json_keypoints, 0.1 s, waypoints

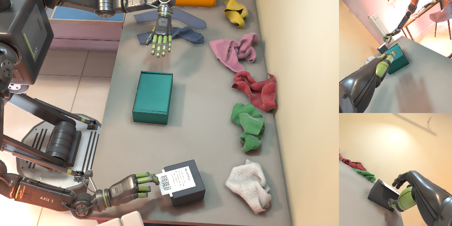R 553 -456 836, 80 29 -53, 50 18 85, 37, tips 15 20 124, 24 73 126, 6 73 125, -10 40 66, -22 39 60. L 519 188 843, -9 -30 -95, 1 95 -30, 29, tips 56 -104 74, 27 -143 97, 4 -153 102, -18 -145 97, -40 -123 85. Base. Camera 639 -933 1853, -3 61 -79, 100 6 0
{"right": {"points": [457.1, -491.1, 899.7, 538.5, -461.6, 811.8, 567.0, -451.0, 860.5], "thumb": [14.9, 20.4, 124.2], "index": [23.5, 72.8, 125.6], "middle": [6.1, 72.8, 125.4], "ring": [-10.0, 39.8, 66.2], "little": [-21.6, 39.2, 59.9]}, "left": {"points": [530.1, 223.9, 956.8, 519.7, 211.9, 835.3, 519.2, 164.7, 850.0], "thumb": [56.1, -103.9, 74.3], "index": [26.5, -143.3, 96.9], "middle": [4.1, -153.2, 101.5], "ring": [-17.7, -144.8, 97.1], "little": [-40.1, -122.7, 85.1]}, "base": [0.0, 0.0, 0.000]}

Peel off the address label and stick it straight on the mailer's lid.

{"right": {"points": [467.0, -489.7, 900.5, 548.0, -459.6, 812.4, 576.7, -449.6, 860.8], "thumb": [15.3, 20.9, 124.5], "index": [23.6, 72.7, 125.5], "middle": [6.1, 72.9, 125.3], "ring": [-10.0, 40.3, 66.3], "little": [-21.2, 38.5, 60.0]}, "left": {"points": [530.0, 224.0, 956.8, 519.8, 212.0, 835.2, 519.4, 164.5, 850.2], "thumb": [56.0, -103.5, 74.9], "index": [26.5, -143.1, 97.2], "middle": [4.0, -153.2, 101.5], "ring": [-17.7, -144.9, 97.0], "little": [-39.9, -122.4, 85.3]}, "base": [-0.4, -0.1, 0.000]}
